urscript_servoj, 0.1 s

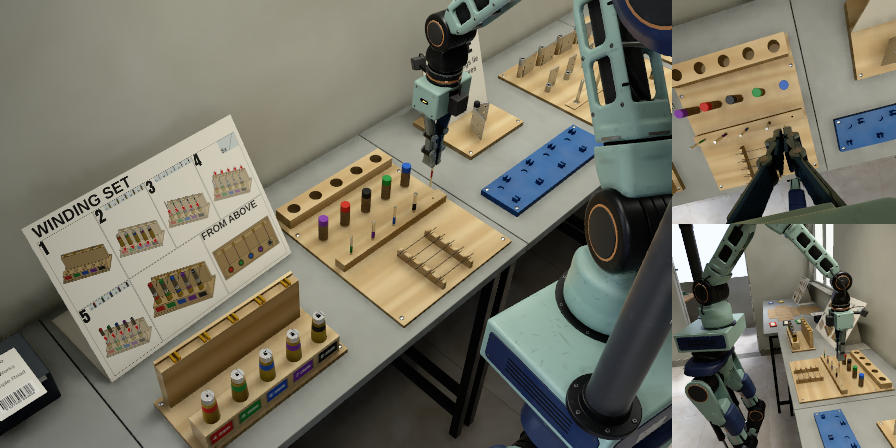R joints 23 40 15 101 -15 40 -10, 531 -98 146, 1 0 -100, 18 -98 0, 3. Torso joints 428. Base. Camera -303 677 1049, 60 -39 -70, -54 -84 1
servoj([0.3986, 0.7038, 0.2696, 1.7551, -0.2642, 0.7037, -0.1707])
rq_move(250)
set_torso([0.428])
set_base([0.000, 0.000, 0.0000])

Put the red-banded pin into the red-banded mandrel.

servoj([0.3547, 0.6227, 0.3059, 1.8298, -0.2670, 0.7204, -0.0832])
rq_move(255)
set_torso([0.429])
set_base([0.000, 0.000, 0.0001])
